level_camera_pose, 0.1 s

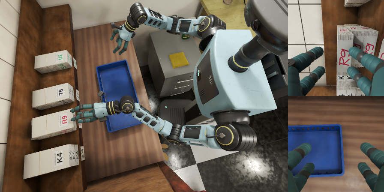R -164 613 534, -62 77 -16, -25 -1 97, 76, tips 19 -46 131, 19 46 131, -19 46 131, -19 -45 131. L -292 564 111, -97 -1 -24, -1 100 -1, 38, tips 19 27 131, 19 -27 131, -19 -27 131, -19 27 131. Base. Camera 857, 0 94 34, 100 0 0
R459653384438577484475499597076t500500500i500500500m500500500r500500500 L427641278403499476499600499038t500500500i500500500m500500500r500500500 B500500500

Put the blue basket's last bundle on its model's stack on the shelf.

Rt500499501r500500501 L425638277403500476500600500039
